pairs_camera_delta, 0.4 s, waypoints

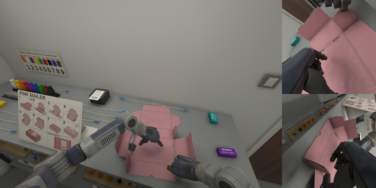R 176 331 562, 15 39 91, -98 -9 20, 19, tips 17 23 106, 17 70 107, 6 44 74, -9 40 66, -21 39 59. L 56 277 692, 1 69 72, -100 -4 5, 72, tips 15 12 123, 15 -106 124, 7 -44 74, -10 -40 66, -21 -39 59. Base. Head 7 38. Camera 1534, 0 -79 -62

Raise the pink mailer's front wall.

R: position x=+0 y=+5 z=+5 rotation rx=+0.0 ry=-0.1 rz=+0.0 grip=-3 thumb thumb_x=+0 thumb_y=+3 thumb_z=+0 index index_x=+0 index_y=-4 index_z=+0 middle middle_x=+0 middle_y=+0 middle_z=+0 ring ring_x=+0 ring_y=+0 ring_z=+0 little little_x=+0 little_y=+0 little_z=+0 | L: position x=-1 y=+6 z=+7 rotation rx=-0.1 ry=-0.4 rz=-0.3 grip=-1 thumb thumb_x=+0 thumb_y=+0 thumb_z=+0 index index_x=+0 index_y=+0 index_z=+0 middle middle_x=+0 middle_y=+0 middle_z=+0 ring ring_x=+0 ring_y=+0 ring_z=+0 little little_x=+0 little_y=+0 little_z=+0 | base forward=+0 left=+0 turn_left=+0.0
